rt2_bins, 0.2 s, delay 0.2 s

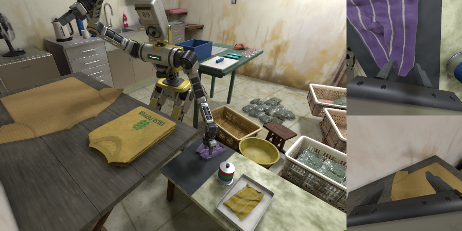R 515 -226 900, 81 -35 -46, -39 -92 1, 110. L 124 448 65, 0 0 -100, 60 80 0, 55. Base. Camera 1018 773 1003, -68 -47 -56, -56 83 -2

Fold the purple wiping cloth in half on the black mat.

0 128 128 128 128 128 128 0 129 129 124 128 128 130 129 128 128 128
